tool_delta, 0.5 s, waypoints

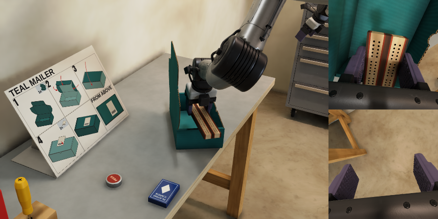R 695 627 1807, -33 87 36, 72 -1 70, 94. L 122 662 1141, -6 96 26, 98 0 22, 55. Base. Camera 778, 0 50 86, 100 -1 0

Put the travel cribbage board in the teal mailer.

R500500500500500500500 L611502530495500517490 B500500500
